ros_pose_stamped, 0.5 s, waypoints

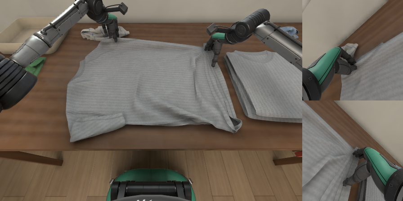R 662 -278 819, 1 0 -100, 100 0 1, 96, tips 15 -10 123, 21 104 125, 4 104 126, -13 104 122, -28 103 103. L 763 174 846, 5 0 -100, -100 7 -5, 0, tips 15 -38 125, 21 -53 126, 8 -52 126, -12 -47 122, -28 -49 109. Base. Head 0 45. Camera 173 0 1198, 54 0 -84, 0 -100 0
right_pose: {position: {x: 0.6615, y: -0.2778, z: 0.8186}, orientation: {x: 0.706, y: 0.708, z: 0.003, w: 0.004}}
right_gripper: {position: 0.0960}
right_thumb: {thumb_x: 0.0148, thumb_y: -0.0099, thumb_z: 0.1233}
right_index: {index_x: 0.0211, index_y: 0.1037, index_z: 0.1246}
right_middle: {middle_x: 0.0035, middle_y: 0.1035, middle_z: 0.1259}
right_ring: {ring_x: -0.0127, ring_y: 0.1042, ring_z: 0.1215}
right_little: {little_x: -0.0283, little_y: 0.1029, little_z: 0.1031}
left_pose: {position: {x: 0.7626, y: 0.1739, z: 0.8457}, orientation: {x: -0.683, y: 0.730, z: -0.018, w: 0.019}}
left_gripper: {position: 0.0000}
left_thumb: {thumb_x: 0.0155, thumb_y: -0.0383, thumb_z: 0.1250}
left_index: {index_x: 0.0214, index_y: -0.0527, index_z: 0.1264}
left_middle: {middle_x: 0.0078, middle_y: -0.0519, middle_z: 0.1257}
left_ring: {ring_x: -0.0123, ring_y: -0.0472, ring_z: 0.1218}
left_little: {little_x: -0.0279, little_y: -0.0495, little_z: 0.1094}
base: {forward: 0.0000, left: 0.0000, turn_left: 0.000}
head: {pan: -0.001, tilt: 0.784}

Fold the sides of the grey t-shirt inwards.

right_pose: {position: {x: 0.6616, y: -0.2781, z: 0.8176}, orientation: {x: 0.707, y: 0.708, z: 0.002, w: 0.002}}
right_thumb: {thumb_x: 0.0148, thumb_y: -0.0098, thumb_z: 0.1233}
right_index: {index_x: 0.0211, index_y: 0.1035, index_z: 0.1246}
right_middle: {middle_x: 0.0035, middle_y: 0.1045, middle_z: 0.1249}
right_ring: {ring_x: -0.0126, ring_y: 0.1040, ring_z: 0.1211}
right_little: {little_x: -0.0284, little_y: 0.1029, little_z: 0.1027}
left_pose: {position: {x: 0.7606, y: 0.1862, z: 0.8454}, orientation: {x: -0.686, y: 0.727, z: -0.018, w: 0.019}}
left_thumb: {thumb_x: 0.0210, thumb_y: -0.0831, thumb_z: 0.0990}
left_index: {index_x: 0.0184, index_y: -0.0255, index_z: 0.1123}
left_middle: {middle_x: 0.0050, middle_y: -0.0386, middle_z: 0.1184}
left_ring: {ring_x: -0.0122, ring_y: -0.0478, ring_z: 0.1218}
left_little: {little_x: -0.0278, little_y: -0.0502, little_z: 0.1093}
base: {forward: -0.0002, left: 0.0000, turn_left: 0.000}
